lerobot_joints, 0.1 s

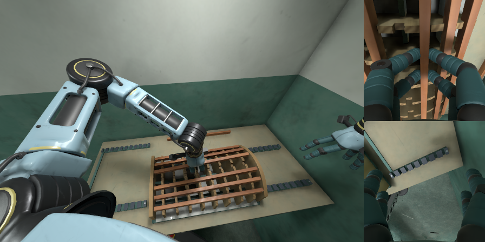R joints 109 54 -111 79 102 -88 105, 529 -360 229, 0 0 -100, 14 -99 0, 112, tips 19 -66 131, 19 66 131, -19 66 131, -19 -66 131. L joints 108 34 -120 128 -100 62 127, 364 71 127, 16 -6 -98, 83 54 11, 5, tips 18 11 130, 19 -11 131, -19 -11 131, -19 11 131. Torso joints 757. Base. Camera 116 20 622, 65 30 -70, 41 -91 -1
{"right_j1.pos": 109.4, "right_j2.pos": 53.6, "right_j3.pos": -110.9, "right_j4.pos": 79.0, "right_j5.pos": 101.8, "right_j6.pos": -87.9, "right_j7.pos": 104.8, "right_grip.pos": 100, "right_thumb_x.pos": 18.6, "right_thumb_y.pos": -65.9, "right_thumb_z.pos": 130.9, "right_index_x.pos": 18.6, "right_index_y.pos": 65.6, "right_index_z.pos": 131.1, "right_middle_x.pos": -18.6, "right_middle_y.pos": 66.0, "right_middle_z.pos": 130.9, "right_ring_x.pos": -18.6, "right_ring_y.pos": -66.1, "right_ring_z.pos": 131.2, "left_j1.pos": 108.4, "left_j2.pos": 34.3, "left_j3.pos": -120.5, "left_j4.pos": 127.7, "left_j5.pos": -100.0, "left_j6.pos": 61.6, "left_j7.pos": 126.6, "left_grip.pos": 5, "left_thumb_x.pos": 18.4, "left_thumb_y.pos": 10.8, "left_thumb_z.pos": 130.1, "left_index_x.pos": 18.6, "left_index_y.pos": -10.7, "left_index_z.pos": 130.8, "left_middle_x.pos": -18.6, "left_middle_y.pos": -10.8, "left_middle_z.pos": 130.7, "left_ring_x.pos": -18.6, "left_ring_y.pos": 10.8, "left_ring_z.pos": 130.6, "t1.pos": 756.8, "forward.pos": 0.0, "left.pos": 0.0, "turn_left.pos": 0.0}

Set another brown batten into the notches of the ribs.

{"right_j1.pos": 109.4, "right_j2.pos": 53.7, "right_j3.pos": -110.9, "right_j4.pos": 79.0, "right_j5.pos": 101.8, "right_j6.pos": -87.9, "right_j7.pos": 104.7, "right_grip.pos": 100, "right_thumb_x.pos": 18.6, "right_thumb_y.pos": -66.1, "right_thumb_z.pos": 130.9, "right_index_x.pos": 18.6, "right_index_y.pos": 66.0, "right_index_z.pos": 130.9, "right_middle_x.pos": -18.6, "right_middle_y.pos": 65.7, "right_middle_z.pos": 130.8, "right_ring_x.pos": -18.6, "right_ring_y.pos": -65.8, "right_ring_z.pos": 130.6, "left_j1.pos": 105.9, "left_j2.pos": 37.7, "left_j3.pos": -119.4, "left_j4.pos": 123.8, "left_j5.pos": -93.0, "left_j6.pos": 58.7, "left_j7.pos": 116.1, "left_grip.pos": 0, "left_thumb_x.pos": 18.4, "left_thumb_y.pos": -10.4, "left_thumb_z.pos": 119.0, "left_index_x.pos": 18.6, "left_index_y.pos": 22.5, "left_index_z.pos": 108.3, "left_middle_x.pos": -18.6, "left_middle_y.pos": 21.7, "left_middle_z.pos": 109.0, "left_ring_x.pos": -18.6, "left_ring_y.pos": -22.0, "left_ring_z.pos": 108.9, "t1.pos": 756.8, "forward.pos": 0.0, "left.pos": -0.1, "turn_left.pos": 0.0}
